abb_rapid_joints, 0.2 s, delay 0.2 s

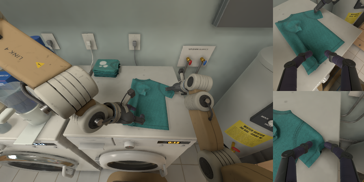R joints 29 -6 -11 97 17 -84 75, 572 -187 24, 63 11 -77, 18 -98 0, 29, tips 0 -23 146, 0 23 147. L joints 114 9 -109 135 -57 -38 -100, 355 13 93, 51 -46 -73, -67 -75 1, 30, tips 0 23 146, 0 -23 147. Torso joints 458. Base. Head 3 46. Camera 106 4 478, 69 4 -72, 5 -100 0
T_ROB_R: MoveAbsJ [29.5,-5.8,-11.3,96.5,16.6,-84.3,75.4], vmax, fine, tool0;
T_ROB_R: g_MoveTo 29.2;
T_ROB_R: Set_thumb [0.0,-23.3,145.8];
T_ROB_R: Set_index [0.0,22.6,146.7];
T_ROB_L: MoveAbsJ [113.6,8.9,-109.3,135.1,-56.6,-38.1,-100.3], vmax, fine, tool0;
T_ROB_L: g_MoveTo 30.0;
T_ROB_L: Set_thumb [0.0,23.4,145.8];
T_ROB_L: Set_index [0.0,-23.3,146.8];
Set_torso [457.9];
Set_base [0.0,0.0,0.0];
Set_head [2.9,45.8];

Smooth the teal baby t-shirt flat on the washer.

T_ROB_R: MoveAbsJ [28.5,-6.7,-9.8,96.1,16.0,-82.9,74.6], vmax, fine, tool0;
T_ROB_R: g_MoveTo 29.4;
T_ROB_R: Set_thumb [0.0,-23.4,145.7];
T_ROB_R: Set_index [0.0,22.7,146.6];
T_ROB_L: g_MoveTo 29.8;
T_ROB_L: Set_thumb [0.0,23.7,146.2];
T_ROB_L: Set_index [0.0,-23.4,147.0];
Set_base [0.1,-0.2,0.0];
